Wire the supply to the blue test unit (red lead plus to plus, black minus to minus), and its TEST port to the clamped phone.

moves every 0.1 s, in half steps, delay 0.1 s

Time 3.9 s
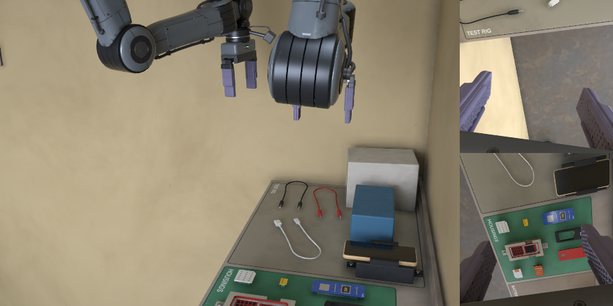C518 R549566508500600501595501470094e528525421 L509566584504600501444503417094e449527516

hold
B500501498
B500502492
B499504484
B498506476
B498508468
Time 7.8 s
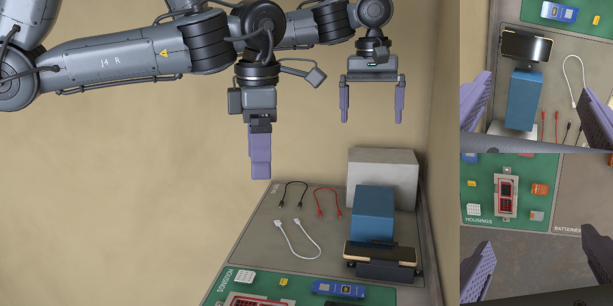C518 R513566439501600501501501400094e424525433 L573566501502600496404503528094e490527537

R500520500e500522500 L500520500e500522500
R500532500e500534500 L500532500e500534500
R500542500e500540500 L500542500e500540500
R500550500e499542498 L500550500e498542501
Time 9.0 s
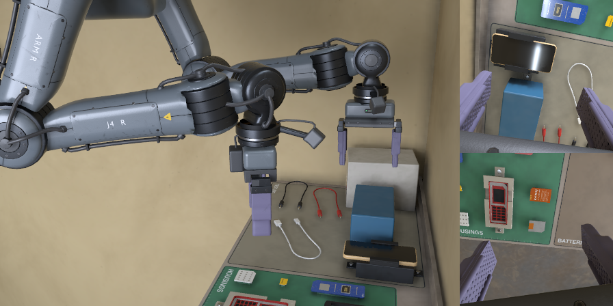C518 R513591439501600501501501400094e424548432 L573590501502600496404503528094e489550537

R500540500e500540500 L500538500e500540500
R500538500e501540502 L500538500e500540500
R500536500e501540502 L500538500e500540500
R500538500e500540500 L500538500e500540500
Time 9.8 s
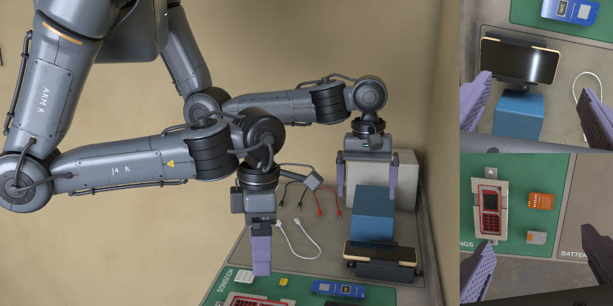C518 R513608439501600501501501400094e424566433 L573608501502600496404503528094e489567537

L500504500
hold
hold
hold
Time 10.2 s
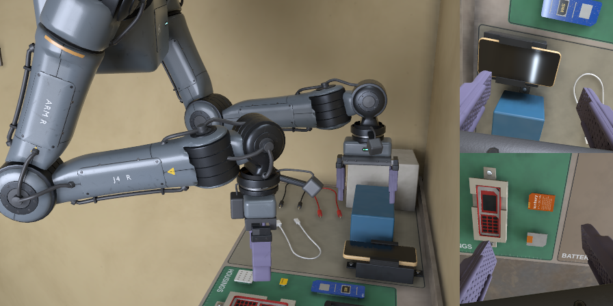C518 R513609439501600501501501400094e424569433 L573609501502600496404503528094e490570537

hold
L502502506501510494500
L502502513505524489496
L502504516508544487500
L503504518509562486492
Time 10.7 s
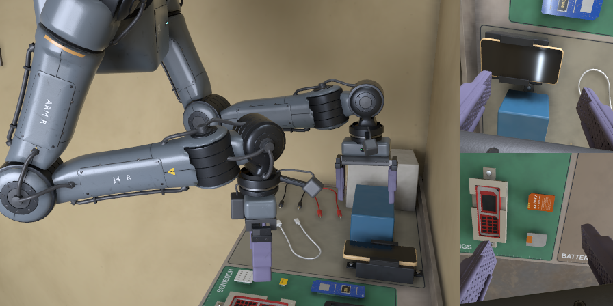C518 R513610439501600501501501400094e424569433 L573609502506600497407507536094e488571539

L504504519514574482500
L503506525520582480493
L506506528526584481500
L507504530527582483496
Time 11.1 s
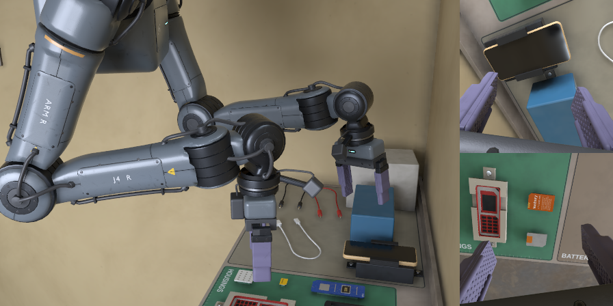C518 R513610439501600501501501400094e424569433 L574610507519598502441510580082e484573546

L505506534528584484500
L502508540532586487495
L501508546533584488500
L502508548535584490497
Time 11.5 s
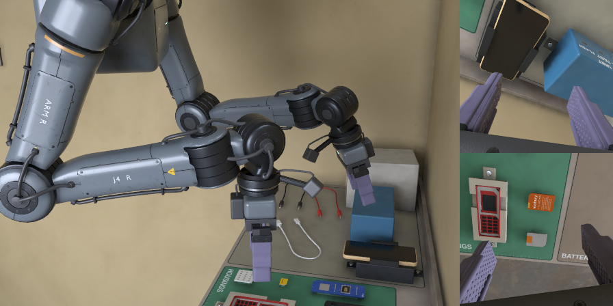C518 R513610439501600501501501400094e424569433 L575612514534594507503492600073e482574559

L502510548535586494500
L502510548535588497500e505482558
L501510546532588499500e511478559
L500510547533588501495
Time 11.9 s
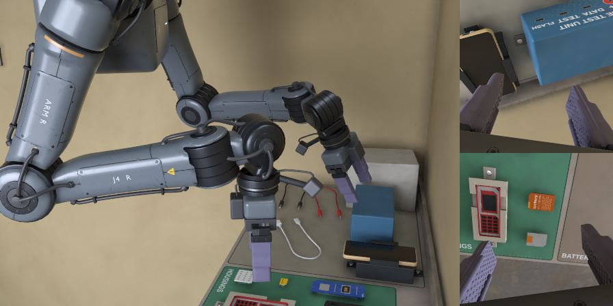C518 R513610439501600501501501400094e424569433 L575614525544590505561466571070e482571574

L500512547533590501500
L498510546530590501500
L497510547529590499500
L497512547528592497497
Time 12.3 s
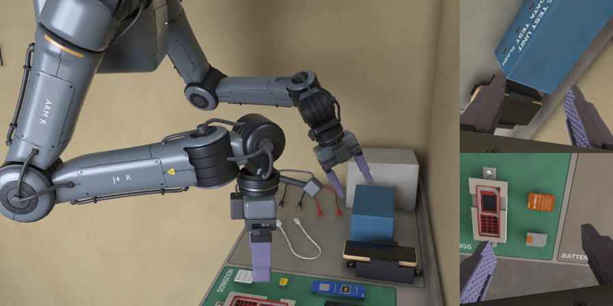C518 R513610439501600501501501400094e424569433 L575616535544589497589456506065e486562591

L498512546526592496500
L498510546526592491500
L496510545525594490500
L496512545525594487497
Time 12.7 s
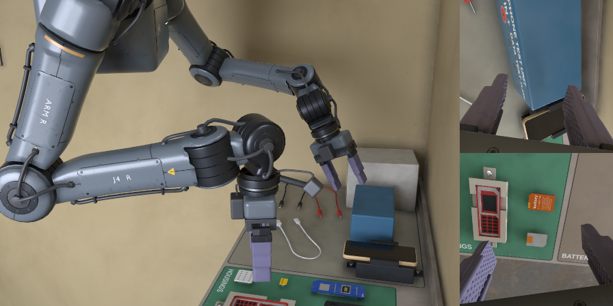C518 R513610439501600501501501400094e424569433 L575618545542590485567458439062e488550606

L498510546523592484500
L496510545522592482500
L496510545522590479500
L497510544521590475497
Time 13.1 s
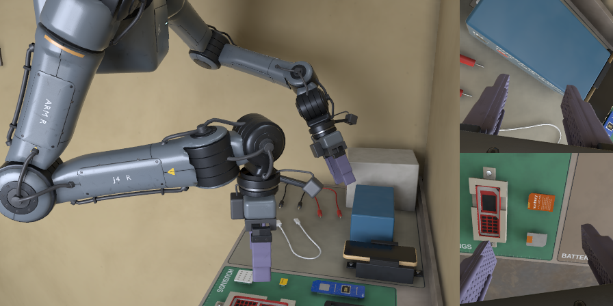C518 R513610439501600501501501400094e424569433 L574621556537589473504469405059e488540615

L498510546519590472500
L497510547517588473500
L497514544514580472500
L496516542510570473497
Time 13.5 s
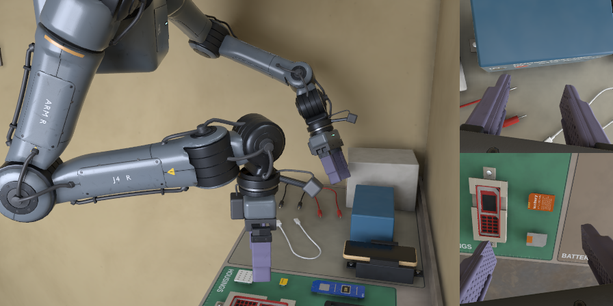C518 R513610439501600501501501400094e424569433 L573623566532587462438489422056e488533619

L495516541503554480500
L499522540497536490500
L504546529493520497500
L505568514493508500500
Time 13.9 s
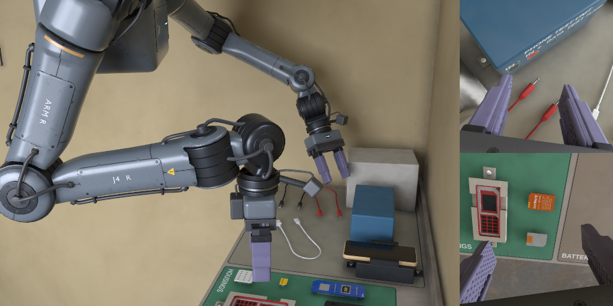C518 R513610439501600501501501400094e424569433 L573627575527583452411502454053e490531619

L504566499496502501500
L504548492498500501500
L504524495
hold
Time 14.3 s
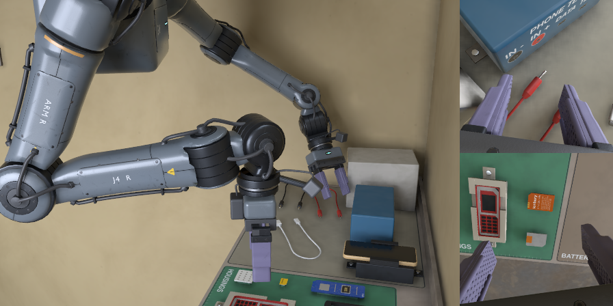C518 R513610439501600501501501400094e424569433 L574640576524581447409500458053e496538611

hold
hold
L501520494500500500494
L502538489
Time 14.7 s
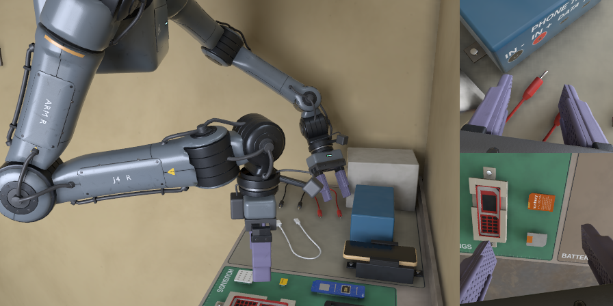C518 R513610439501600501501501400094e424569433 L574641576524581447409500458053e497538611

L502538486500502500500
L501530492
L504522495
L502518499
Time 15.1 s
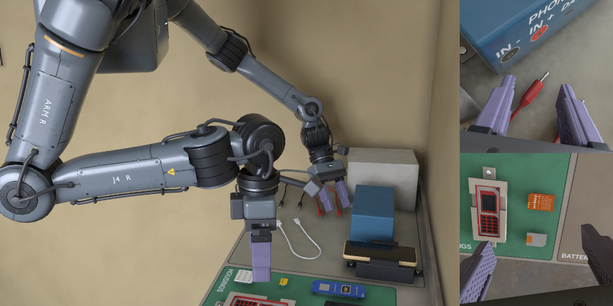C518 R513610439501600501501501400094e424569433 L575648574524581447409500458047e500542605

L502510499
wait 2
L500502500500500500460
L500502500500500500460
L500502500501500502460
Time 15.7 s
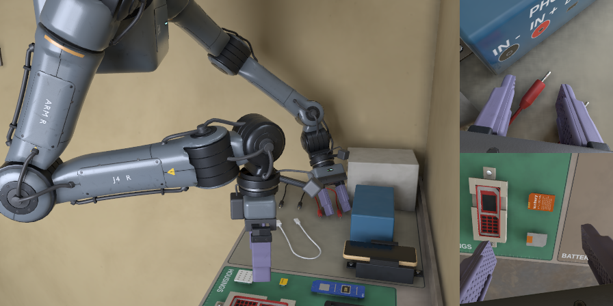C518 R513610439501600501501501400094e424569433 L575651573524581447409500458046e502543603

hold
L500502500500500500460
L504502499500500500473
hold
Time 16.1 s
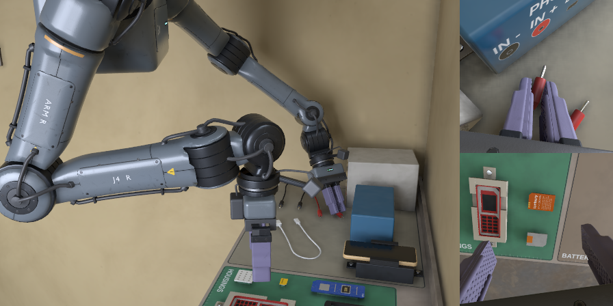C518 R513610440501600501501501400094e424569433 L575651574524582447409500458012e501543603

hold
hold
hold
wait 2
L500482500498492501500
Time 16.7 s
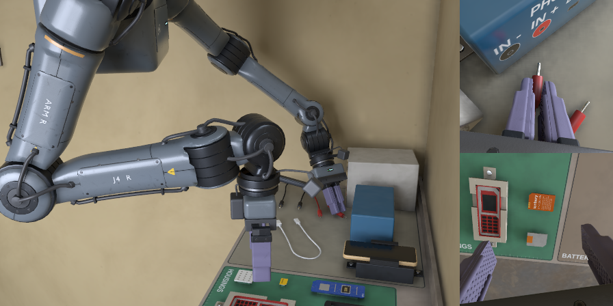C518 R513610439501600501501501400094e424569433 L575651574524582448409500458011e501543603

L500462507498482501500
L492462533501468502500
L484470553500456500500
L481478563500450500500
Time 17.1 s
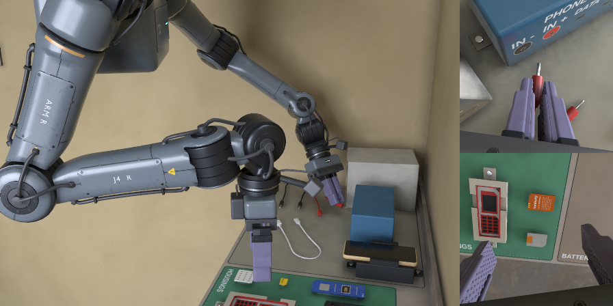C518 R513610439501600501501501400094e424569433 L574644578533582453418499442011e494541611

L480482568500448500500
L482482570500448500500
L480482571500448500500
L482486570500450500500
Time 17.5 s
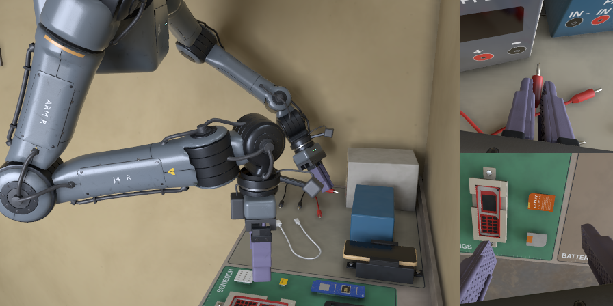C518 R513610439501600501501501400094e424569433 L570640593548582469447499415011e478537620

L487494561500454500500
L512512533500470500500
L535526507502486499500
L544520493
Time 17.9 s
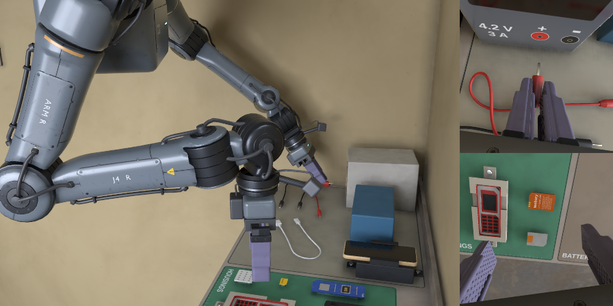C518 R513610440501600501501501400094e424569433 L570640604555582484473499404011e472535623

L536508491
L519502496500500500500
L506500498
hold
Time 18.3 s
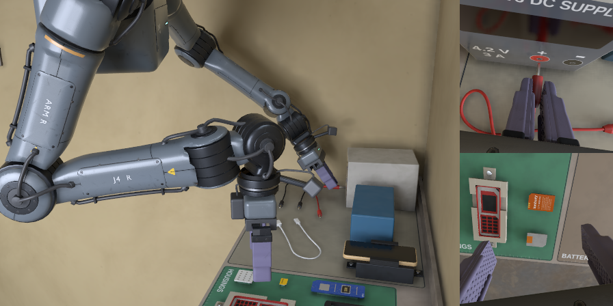C518 R513610439501600501501501400094e424569433 L576642602555582485474499403011e477540618

hold
L506496498500498497500
L510494497500496497500
L515496497
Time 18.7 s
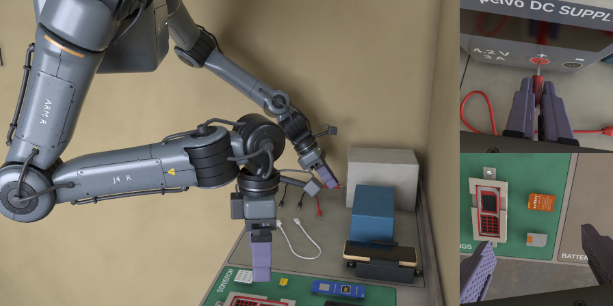C518 R513610439501600501501501400094e424569433 L577642602556581485475500403011e477540618

L519498496
L524496495499500496500
L525494494498500494500
L528490494498500494500
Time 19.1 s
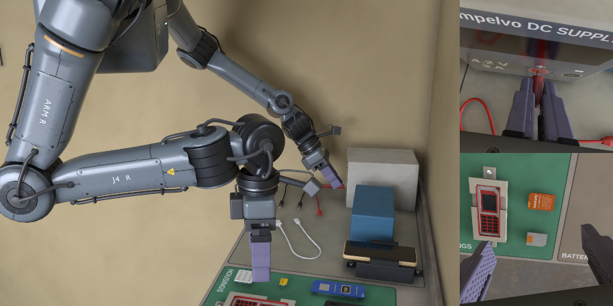C518 R512610439501600501501501400094e424569433 L580641602557581486476500403011e479541617

L533488494499500491500
L541486492499500488500
L546482492496500488500
L541482492
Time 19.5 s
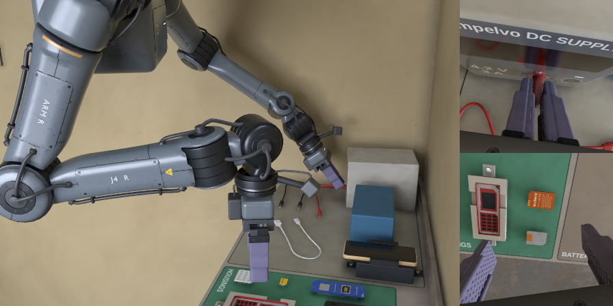C518 R512610440500600501501501400094e424569433 L581642601558580486476500403011e480542616

L541484492499500491500
hold
L539484492
L525488494499500491500
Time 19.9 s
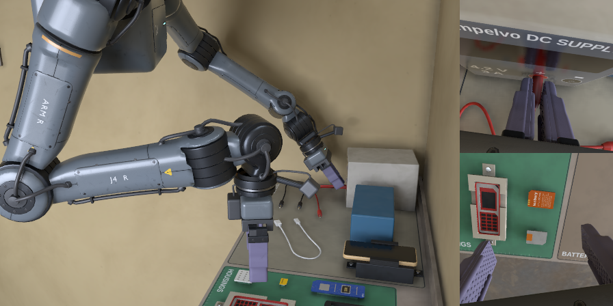C518 R511610440500600501501501400094e424569433 L581642601557581486476500403011e481542616

L510492497499500496500
L502496499499500498500
L497498500500500500500
L494498499
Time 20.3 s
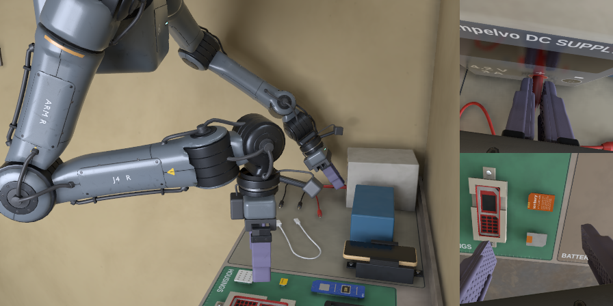C518 R513610439501600501500501400094e424569433 L581642601557581486476500403011e480541617

hold
hold
L498500501500500500500
hold
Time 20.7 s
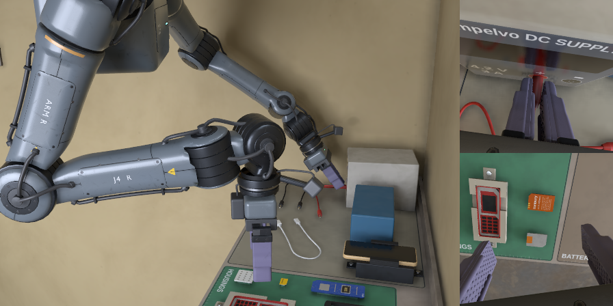C518 R513610439501600501501501400094e424569433 L581642601557581487476500403011e480541617

hold
hold
L498500501
hold
hold
hold
L498500501500500500515
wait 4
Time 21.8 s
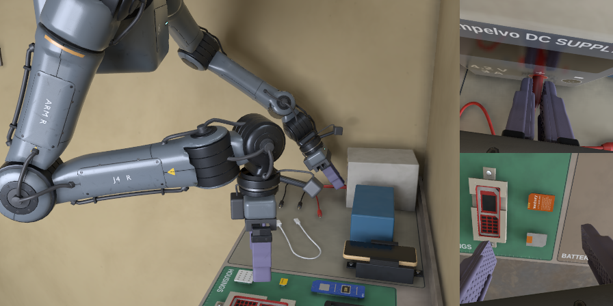C518 R513610439501600501501501400094e424569433 L581642601557581486476500403011e480541617

hold
hold
L494486499500502500500
L486462501498504501503
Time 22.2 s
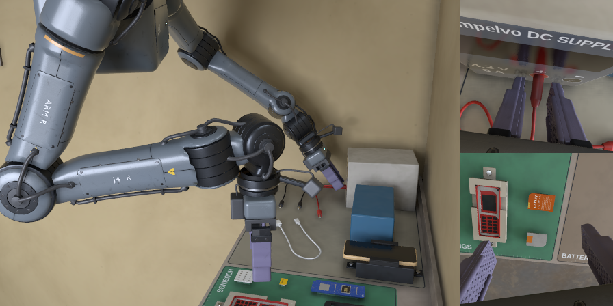C518 R513610439501600501501501400094e424569433 L581642602557581486477500403026e480541617

L479460495498516501500
L479474481500536500503
L478490466500550500500
L479498464500554500503
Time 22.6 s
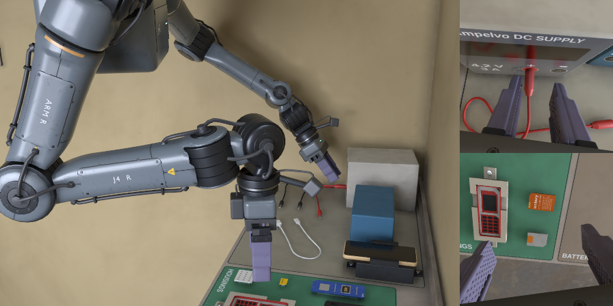C518 R513610440501600501501501400094e424569433 L577635600554581478463500407032e477535621

L478502466500554500500
L478504466500554503503
L478504466500554503500
L477504465500554500503
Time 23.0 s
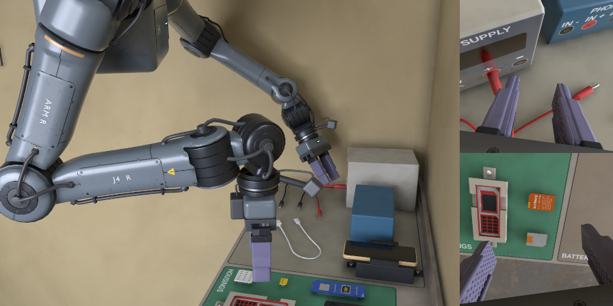C518 R513610439501600501501501400094e424569433 L572635592541581458429500430038e483534621

L475504466500554500500
L475504469501554502500
L477506468501554502500
L477512468500552500503e562490470
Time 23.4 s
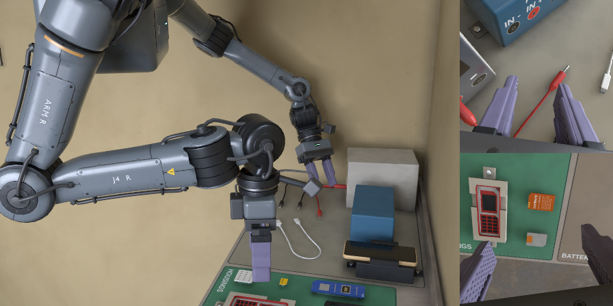C518 R513610439501600501501501400094e424569433 L567636585520582446406500465041e492533617

L483520473500538500500e556488472
L492530481501520502500e542498472
L495526489501510502500
L498512494
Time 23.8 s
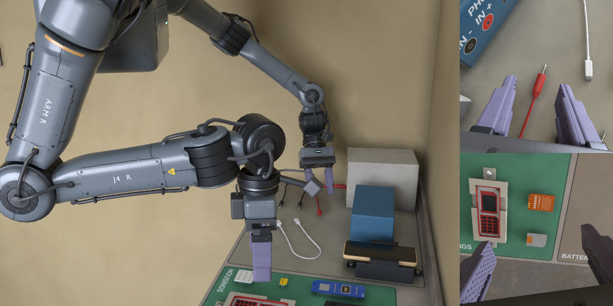C518 R513610439501600501501501400094e424569433 L563640579504582443400500493044e504532611

L500502500
hold
L498500501500500500485
L499512496500498500500
